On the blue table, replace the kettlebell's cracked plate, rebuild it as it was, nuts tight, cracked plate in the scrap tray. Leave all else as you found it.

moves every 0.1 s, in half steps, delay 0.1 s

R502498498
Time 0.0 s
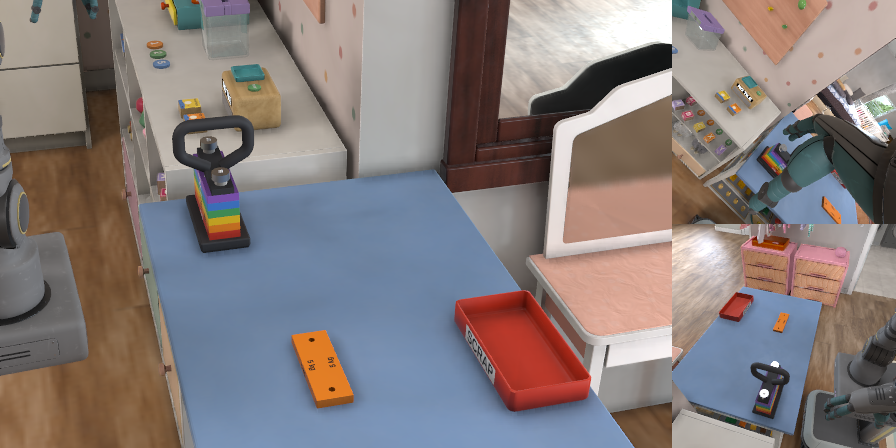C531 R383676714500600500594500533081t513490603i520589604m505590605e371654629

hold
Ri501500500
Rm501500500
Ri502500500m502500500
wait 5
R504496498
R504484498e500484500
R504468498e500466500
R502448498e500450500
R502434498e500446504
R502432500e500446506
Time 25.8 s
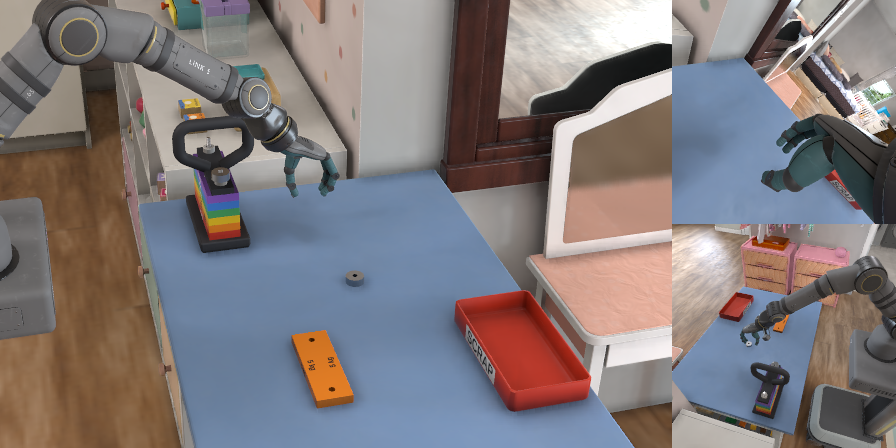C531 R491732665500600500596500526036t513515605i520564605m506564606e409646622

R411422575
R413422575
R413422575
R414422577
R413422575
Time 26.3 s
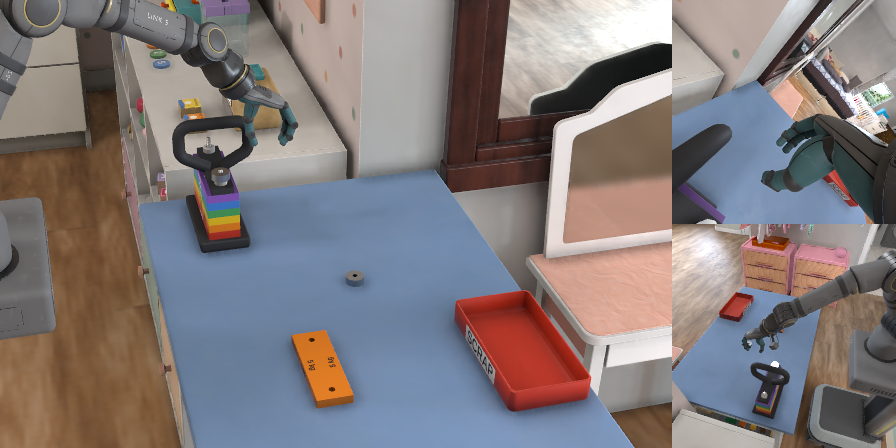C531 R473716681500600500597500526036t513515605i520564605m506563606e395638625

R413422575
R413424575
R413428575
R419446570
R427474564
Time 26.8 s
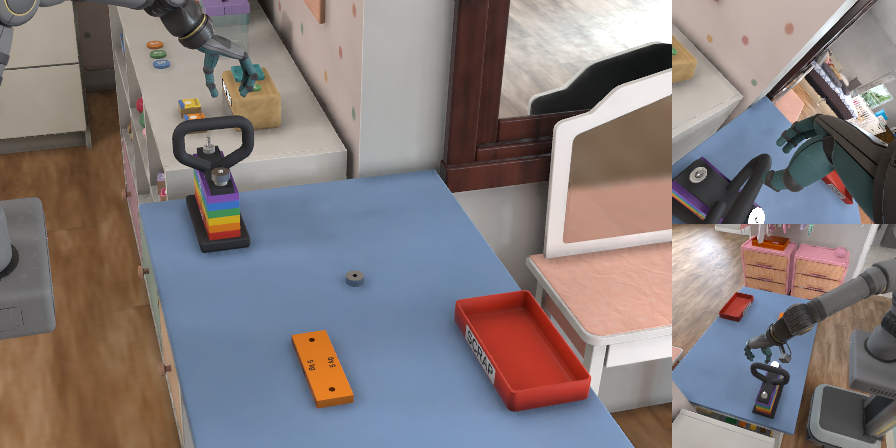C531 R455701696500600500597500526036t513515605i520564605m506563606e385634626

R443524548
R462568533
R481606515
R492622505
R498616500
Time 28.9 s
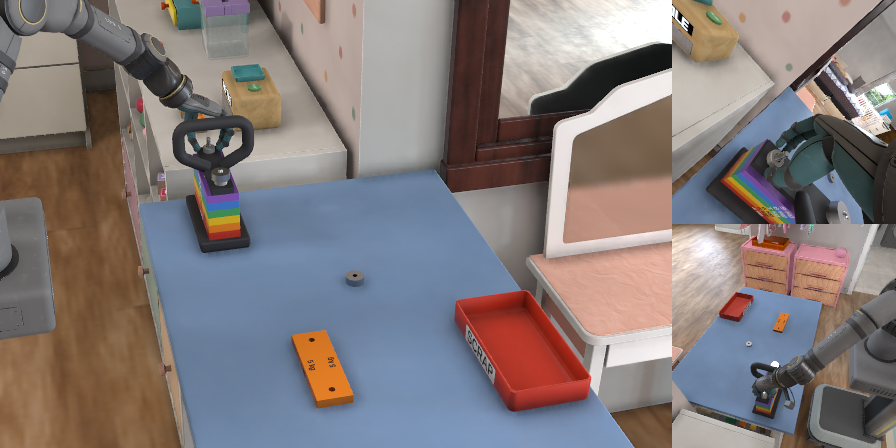C531 R445734705500600500596500526027t513520604i520561605m505559605e384645641

Rt500501500i500498500m500498500
Rt500504500i500495500m500496500
hold
Rt500504500i500495500m500496500
Rt500503500i500495500m500496500
Rt500503500i500495500m500496500
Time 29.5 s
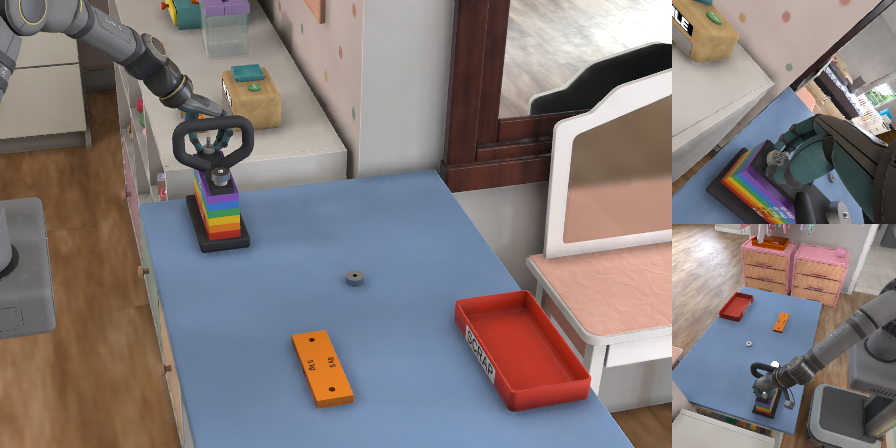C531 R445734705500600500596500526020t513523604i520555605m505556605e384645641

Rt499500500i500499500m501500500
Rt500504499i499498499m500499499
Rt501508498i499497499m500497499
Rm499496499
Rt501508498i500495499m500495499
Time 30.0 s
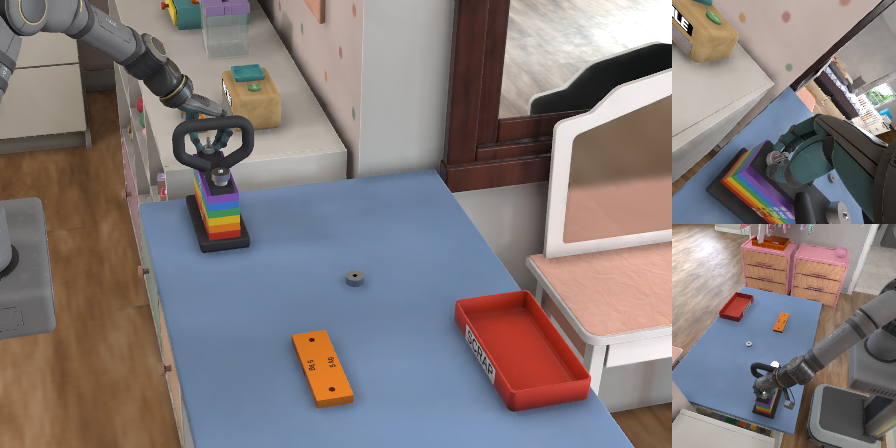C531 R445734705500600500596500526017t513524604i520554605m505554605e384645641

hold
hold
R502482498
R500466498
R502450498
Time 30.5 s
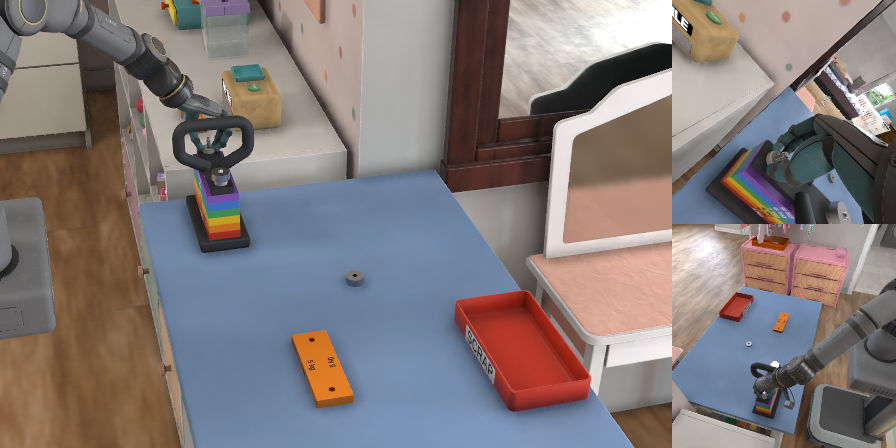C531 R445734705500600500596500526016t513525604i521553606m506554605e384645641

R500440498
R502418498
R502396498
R502376496
R504370494
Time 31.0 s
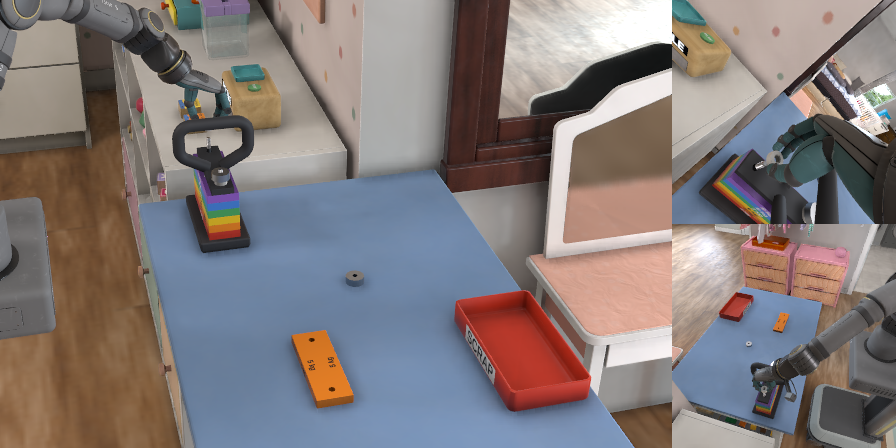C531 R445720705500600500596500526016t513525604i521553606m506553605e383640635

R513384481
R523412464
R541462439
R554508420
R565546407
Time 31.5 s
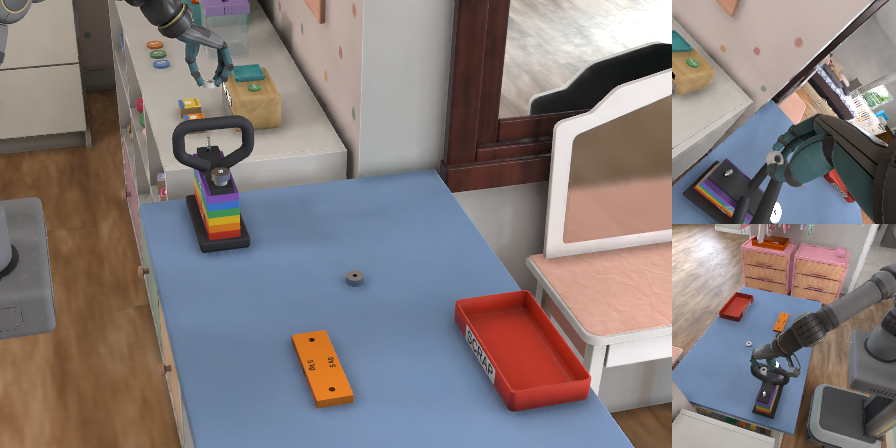C531 R448700700500600500596500526016t513525604i521553606m506553605e383634627

R569566401
R571574398
R569578399
R569578399
R569580399t502508498m499496498
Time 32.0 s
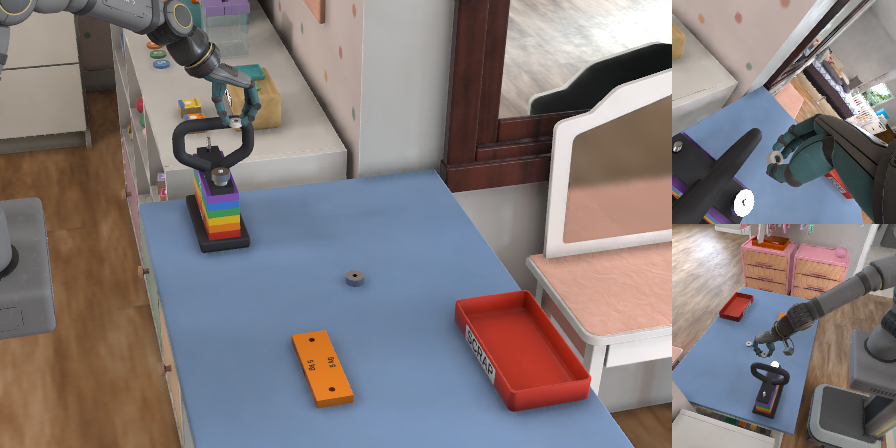C531 R462712681500600500596500526016t513525604i521553606m506553605e386632622

R569580399
R569580399
R569578399
R569578399
R571578398
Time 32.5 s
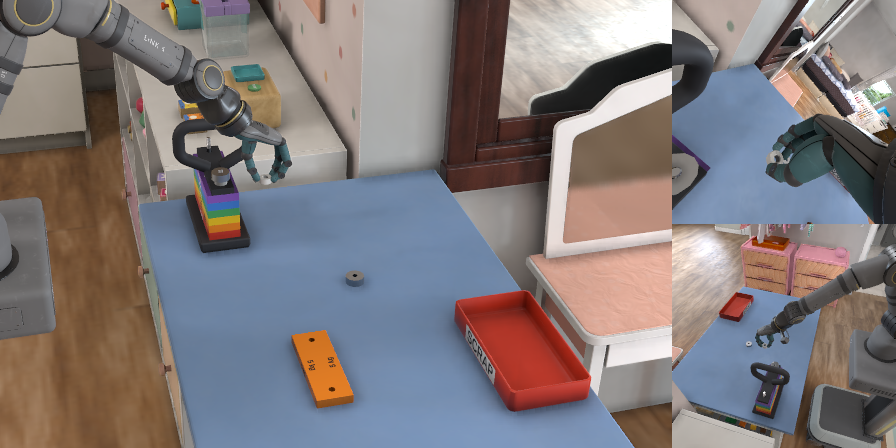C531 R476728661500600500596500526015t514525604i521553606m505553605e396636620

R569578399
R569578401
R567582403
R560592413
R549602426
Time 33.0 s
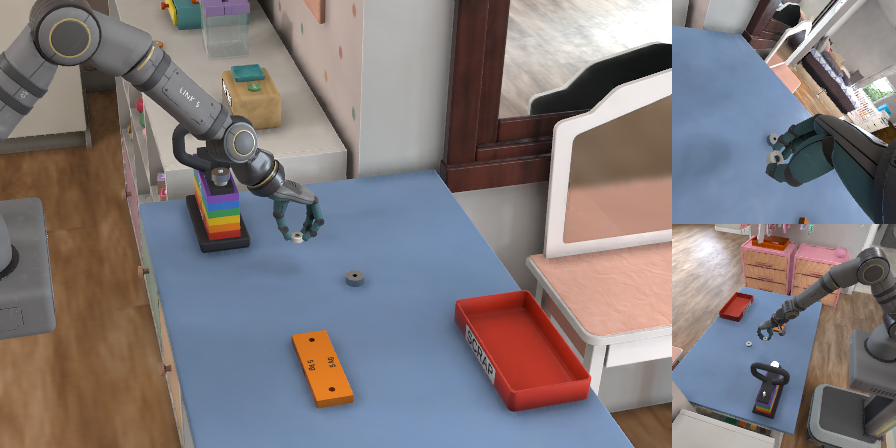C531 R490744641500600500596500526015t514525604i521553606m505553605e411644612

R532598451
R518584473
R507560487
R504538496t500506499i499496499m500498500
R500520498t500502500i500499500m500499500
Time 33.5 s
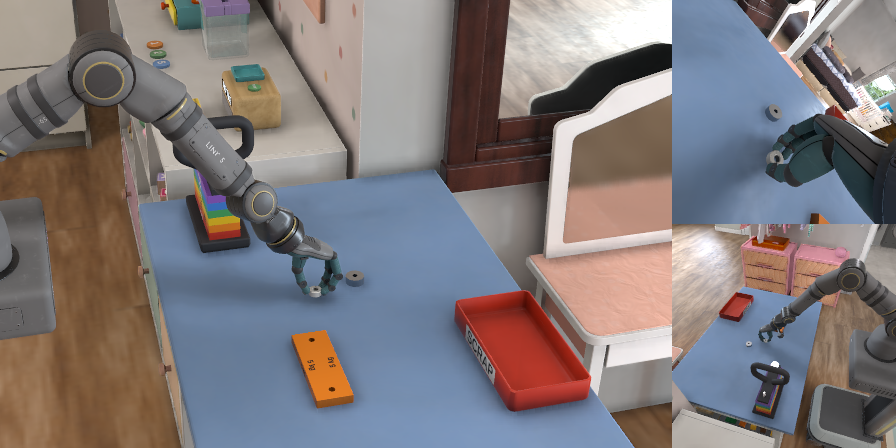C531 R496763631500600500596500526015t514525604i521553606m505553605e422656609

R500508500t500499500i500501500m500501500
Rt500499500i500501500
Rt500498500i500502500m500502500
Rt500498500i500503500m500503500
Rt500494500i500507500m500506500
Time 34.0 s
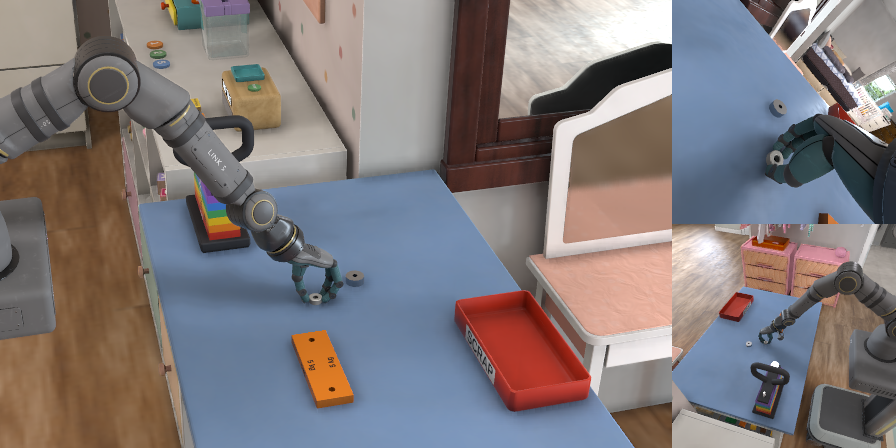C531 R496765631500600500596500526019t513523605i521555606m505554605e423658610

Rt500495500
Ri499504500m500504500
hold
Rm501501500
hold
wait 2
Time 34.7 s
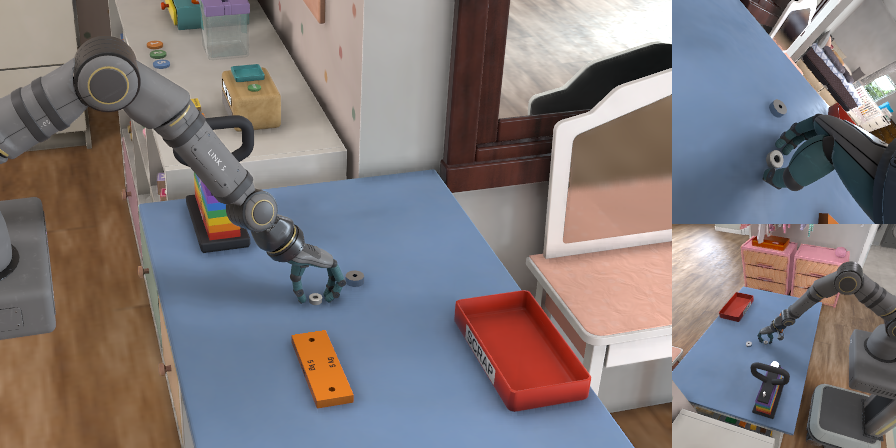C531 R496765631500600500597500526031t513518605i520561606m506561605e423658610

R494486504
R485470515t500498500i500502500m500502500
R467450535t500493500i500507500m500508500
R446438556t500493500
R429426574
R420420582
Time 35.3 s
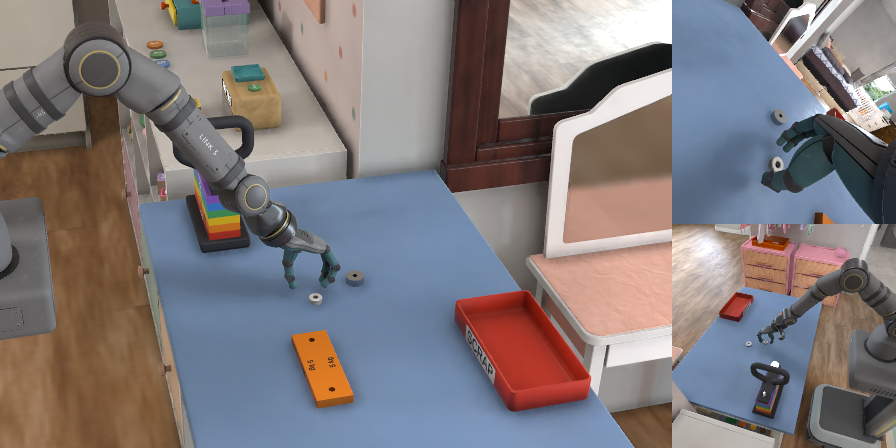C531 R492759635500600500596500526041t513513605i520566606m506567605e418652614

R416416585
R414416585
R414416587
R416418587
R416418587
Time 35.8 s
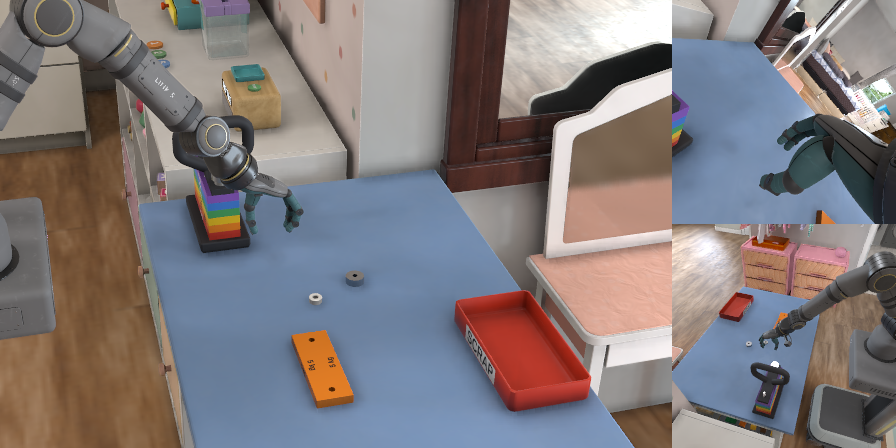C531 R475742652500600500597500526045t513511605i520568606m506569605e399640624

R416418585
R418420582e419472494
R426428576e435478489
R442456559
R461484541
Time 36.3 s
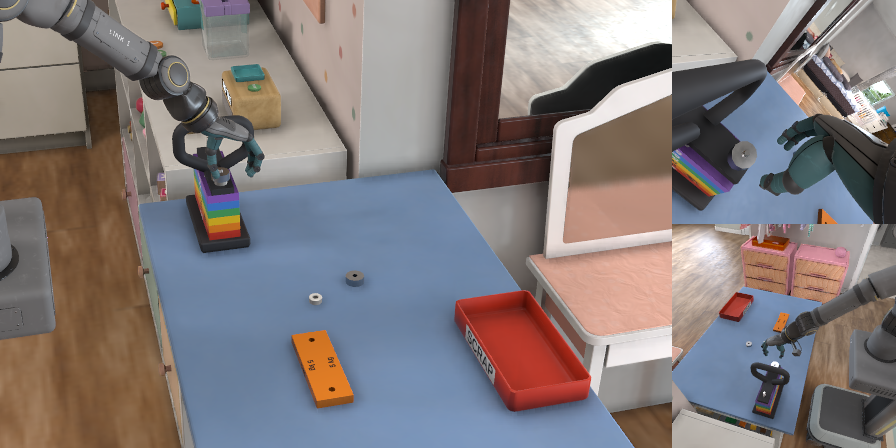C531 R459726670500600500597500526045t513511605i520568606m506569605e381633626

R480504522
hold
hold
hold
hold
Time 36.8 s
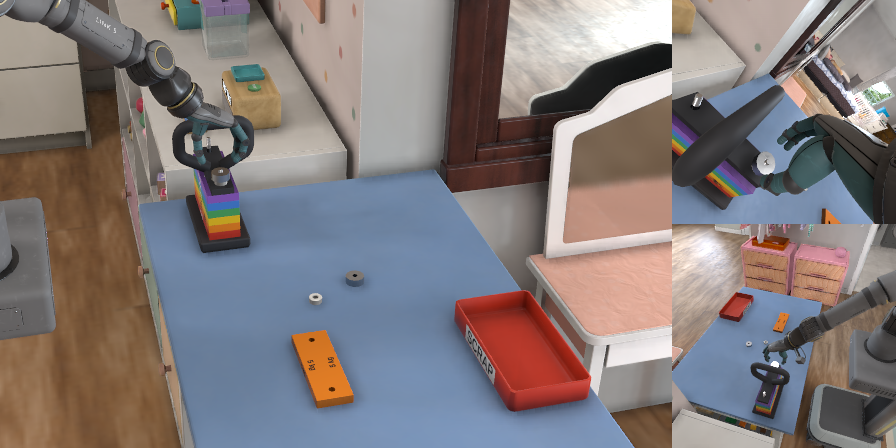C531 R453725675500600500597500526045t513511605i520568606m506569605e377633627

R502512498t500502500
R502524500t501512498i500495499m500495499
R502536500t500503500i500498500m500498500
R500540500t500508499i500496499m500496499
R500530498t499497501i500499500m500499501
R500518498
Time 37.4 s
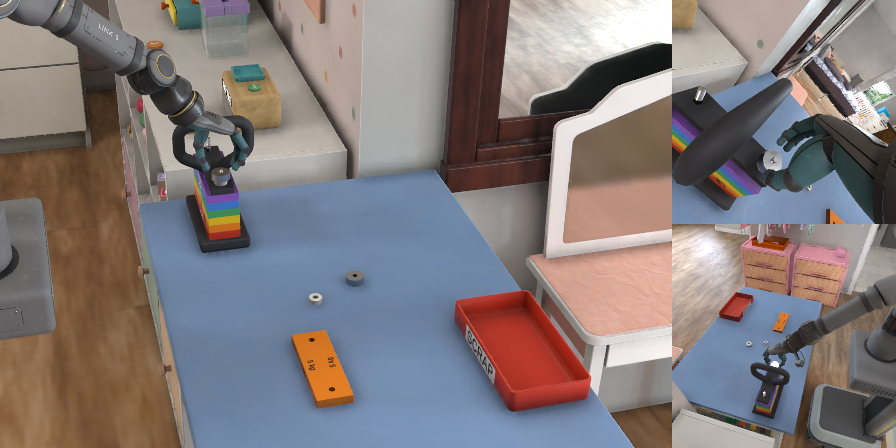C531 R454729675500600500597500526036t513517604i520565605m506566605e378635630

hold
R502502498t500498500
hold
Rt500506500i500495500m500494500
Rt500505500
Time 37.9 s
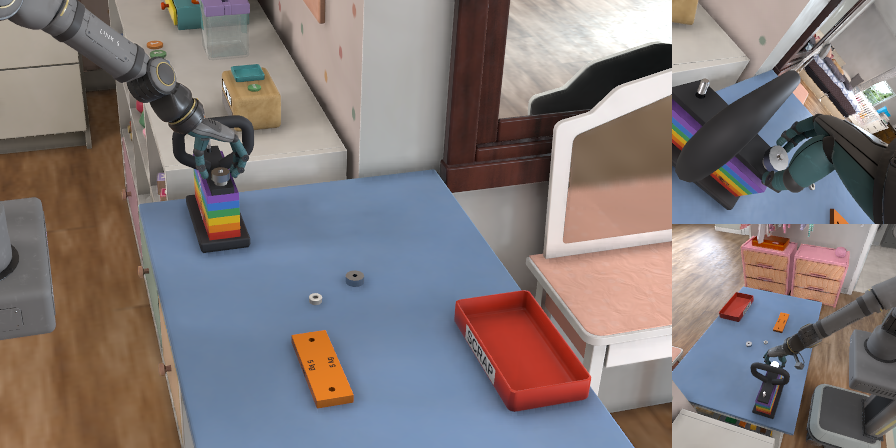C531 R454732675500600500596500526038t512514605i520564605m506565606e378636631

Rt500505500i500495500m500494500
Rt500505500i500495500m500494500
Rt500505500i500499500m500499500
Rt501506498i500497499m500496498
Rt502521493i499490497m499489495
Rt504533486i498483495m499482492
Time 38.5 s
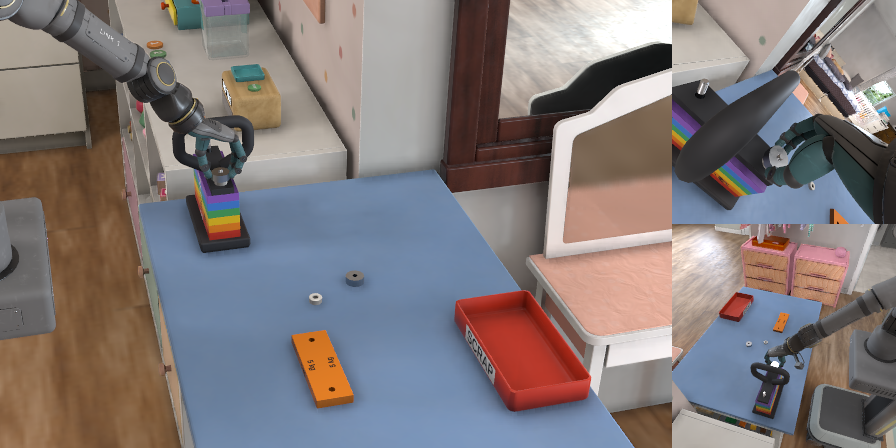C531 R454732675500600500596500526026t513521605i520559605m506559606e378636631

R500500498500484500500t504536483i497481493m499481491
R500502498500458502500m499480491
R500500498500436502500t503530487i498484495m499483493
R500500498500430500500t502526490i499486496m499484494
R500500498500432500500t502530487i498484495m500483493
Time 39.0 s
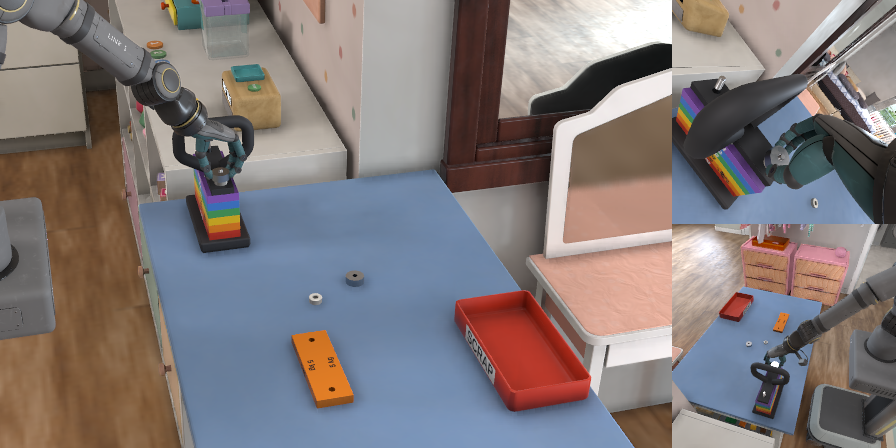C531 R453732675499600500588501547022t513523604i520557605m505558605e383634626

R500500498500434500500t503533484i497482494m500481492e585502407
R500500498502434500500t504534483m500480491
R500500498502432500500e589526403
R500500500502424502500
R500500500502418502500
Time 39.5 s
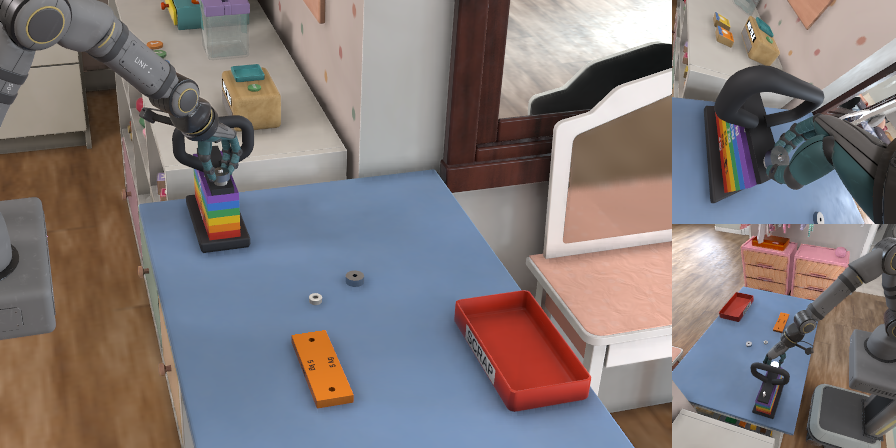C531 R453732675500600499558501582022t513523604i520557605m506558605e400634608

R502498500502432502500
R502498498502456500500
hold
Rm498481492
Rt503528489i499487496m498484494
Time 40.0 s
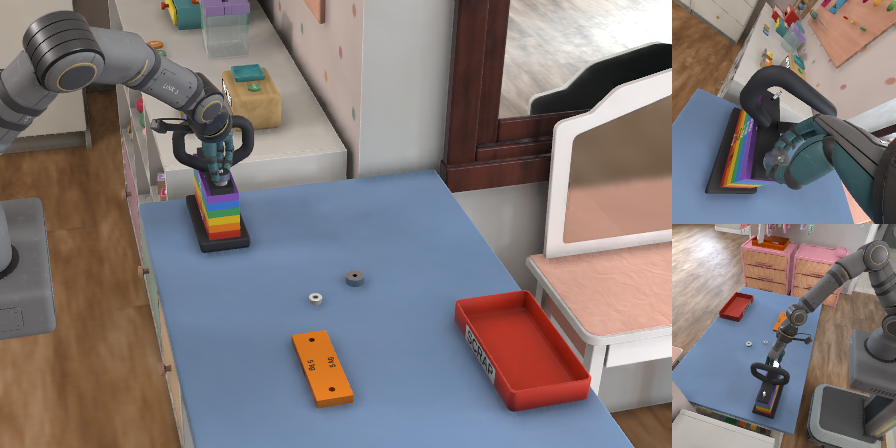C531 R454732675500600500525500597022t513523604i520556605m506558605e413643593

Rt502525491i499488497m499485495
Rt501517495i499492498m500490497
Rt500504499i499498499m500498499
R500500500500502500500t500500499i499501500m500501500
Rt500499500i499502500m500501500
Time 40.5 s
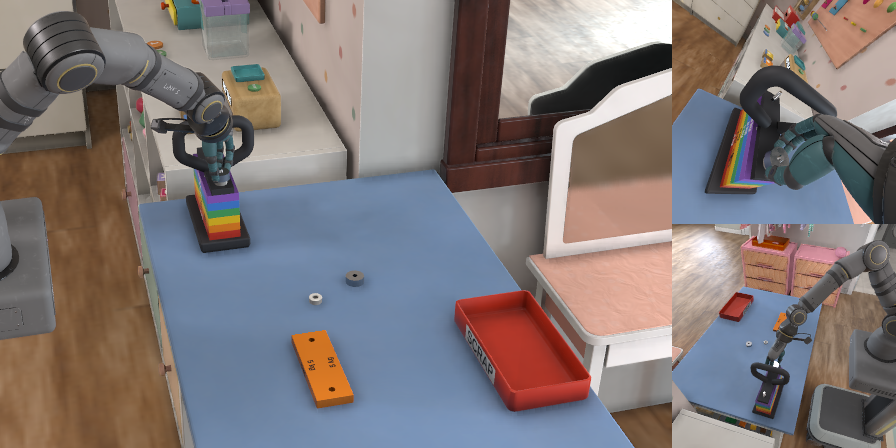C531 R454732675500600500525500597025t512521604i520557605m505559605e414643593

R500500500500512500500t500499500m500502500
R500502498500542502500t500499500i500502500m500502500
R500502498498574502500t501493500i500507500m500507500
R500500498500584500500t501489500i500512500m500510500
R502492500502578498500t500491500i500511500
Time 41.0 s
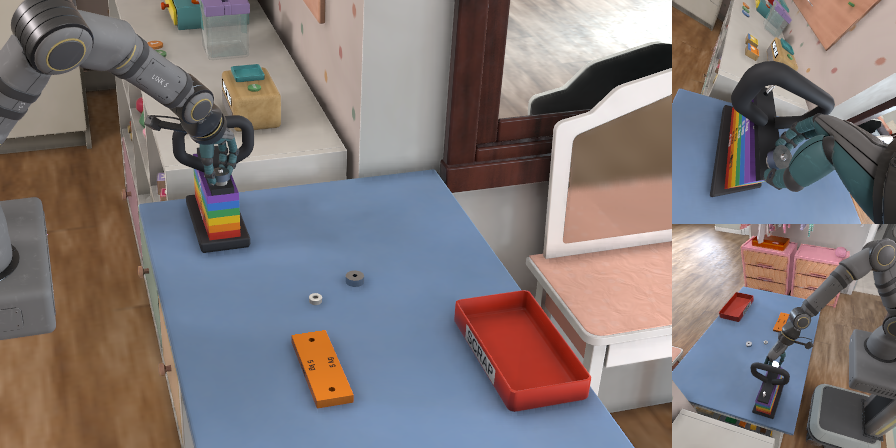C531 R453733675499600499548502588035t513516604i520563605m506564606e409639599

R504490500502568496500t500496500i500505500m500503500
R504492500502564498500i500499500e411486591
R502494500500566498500e412498589
R502494500500570498500
R504494500500572498500
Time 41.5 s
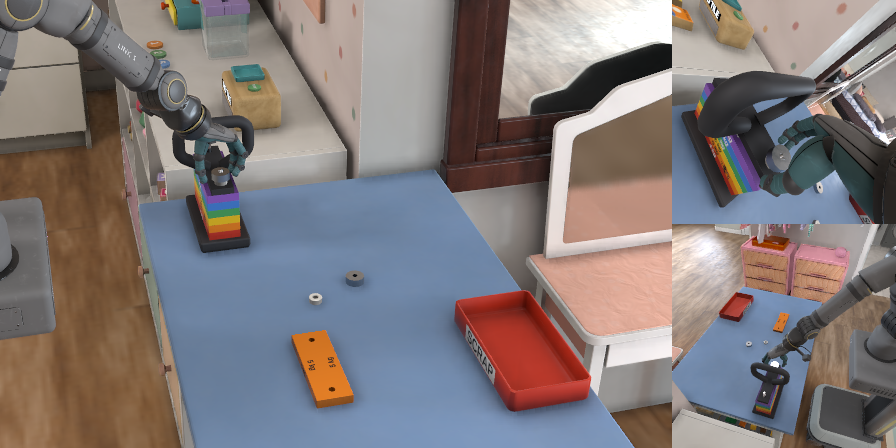C531 R453733675499600500584501555047t513510604i520569605m506569606e390633619

R510492501500558496500
R520494502500536498500
R532496496
R541498481
R549500480
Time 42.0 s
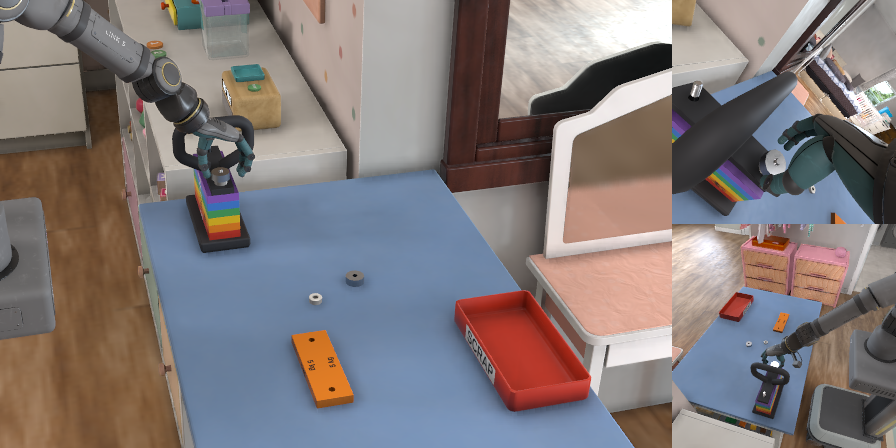C531 R456732675500600501596500527046t513510604i520568605m506569606e380636631

R553500488
R549500512t500504500
R537500533t502505500
R513500545t503505500
R488500549t506504501
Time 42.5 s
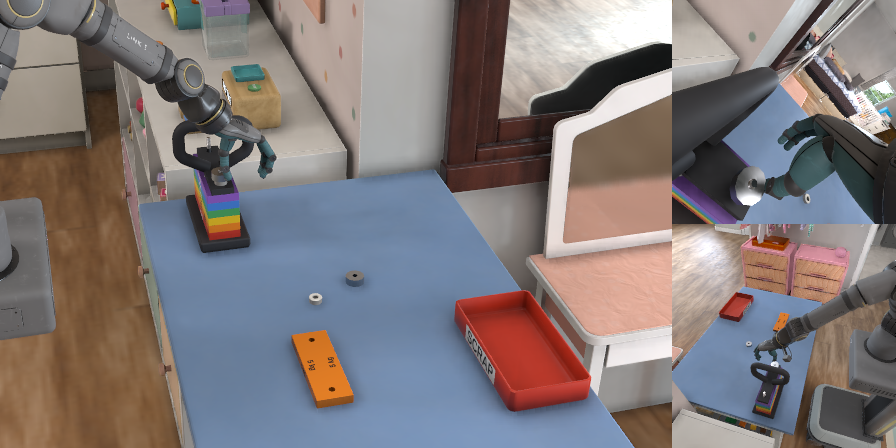C531 R465732676500600500596500527046t508510604i520568605m506569606e387638631

R465500537t507500501
R451502516t506496501
R453502488t503494500
R463500465t500493500
R488500451t498493500
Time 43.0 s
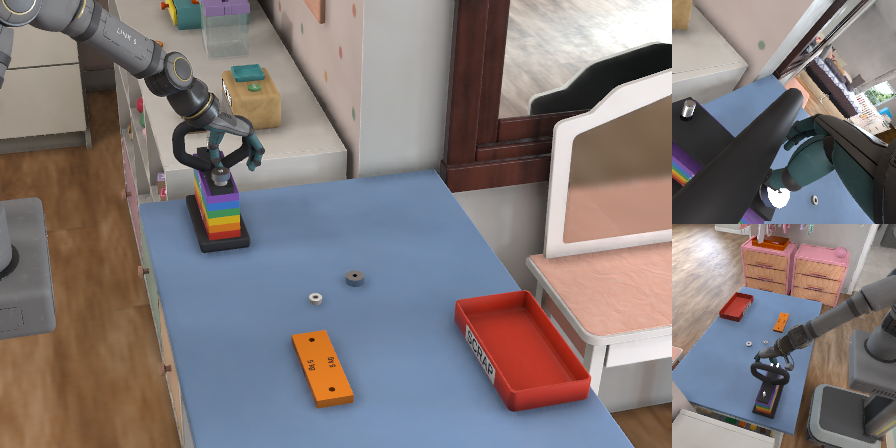C531 R459732680500600501596500527043t518514605i520568605m506569606e384639634

R512500449t496494500
R535500463t494498500
R549500484t494502500
R547498510t495504500
R537498533t498507500
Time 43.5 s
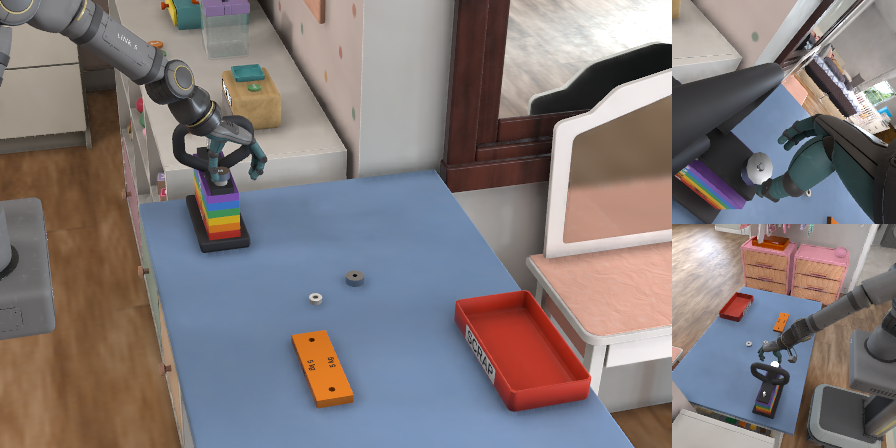C531 R462732673500600500596500527053t511504604i520568605m506569606e384637630

R513498545t502507500
R490500549t505506500
R467500537t508502501
R451502516t508497501
R451502488t506494501
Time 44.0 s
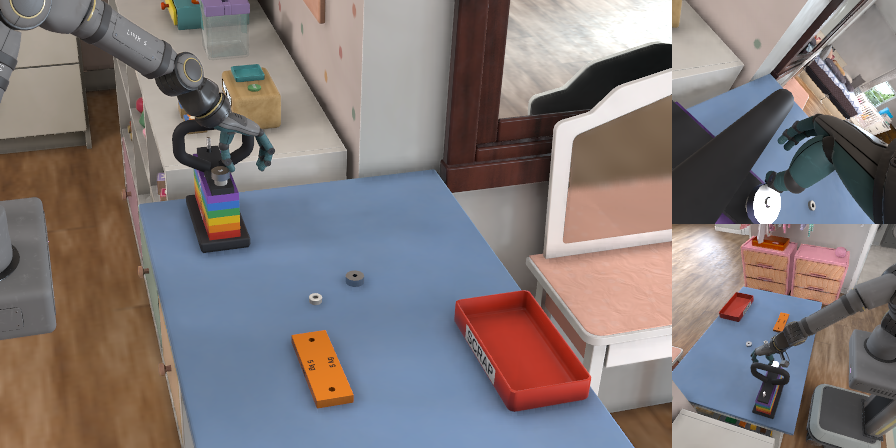C531 R463731681500600500596500527039t512518604i520568605m506569606e387639633

R463502463t502491501
R486500451t499491501
R512500449t496493500
R533500463t494497500
R549500484t494501500
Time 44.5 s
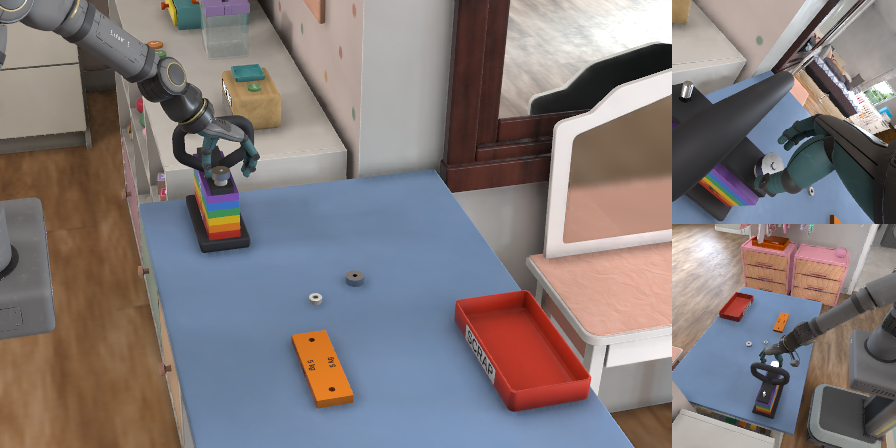C531 R458732675500600500596500527052t517505605i520568605m506569606e382636631

R547498510t496504500
R539500533t498507500
R513500545t502508500
R490500549t505507500
R465500537t508503500
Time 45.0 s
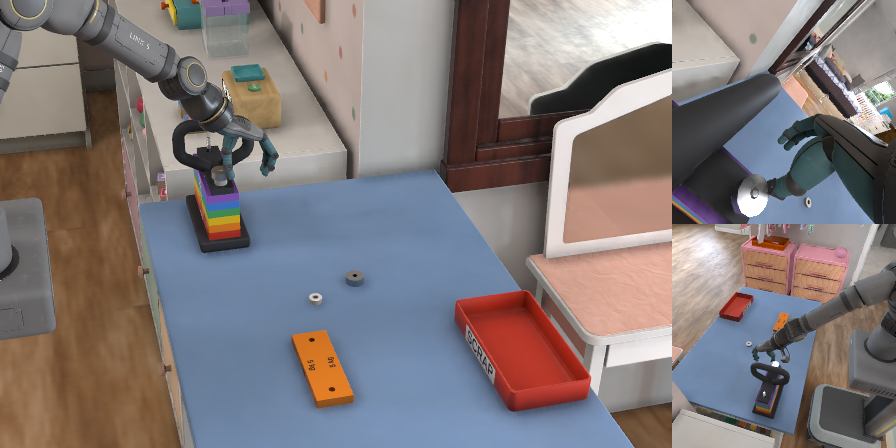C531 R466731677500600500596500527044t505512604i520568605m506569606e388639632

R449502516t509497500
R451502490t506493501
R463502465t502491501
R488500451t499492501
R512500449t496494500
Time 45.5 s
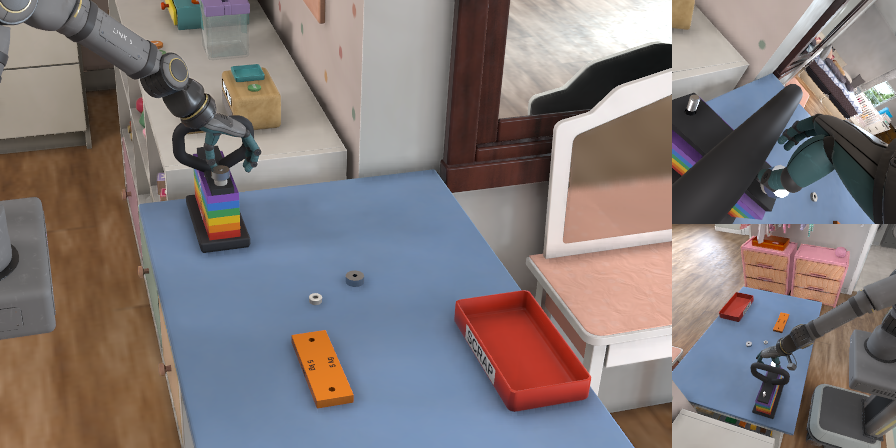C531 R457732679500600500596500527045t519511604i520568605m506569606e382638633

R533500461t494497500
R549500484t494502500
R547500510t496505500
R537500533t498507500
R514500547t502507500
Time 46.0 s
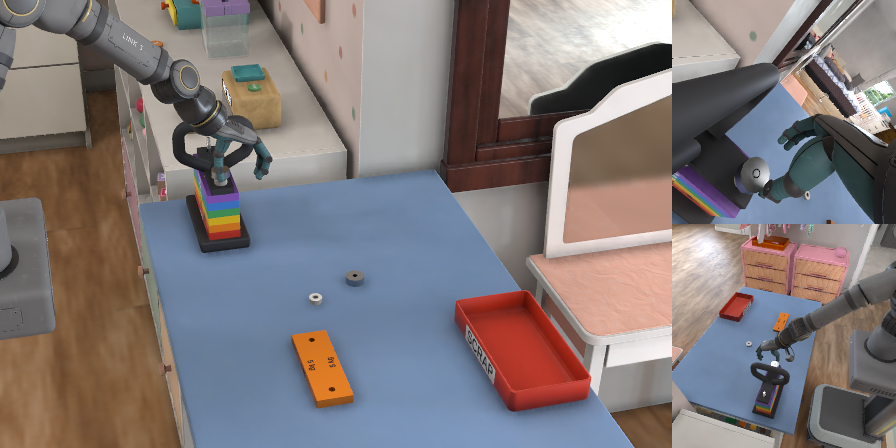C531 R464732674500600500596500527052t508505604i520568605m506569606e386637630

R490498549t505506501
R467500537t508502501
R449502516t509497501
R449502490t507492501
R461502465t502492501i500498500m500497500
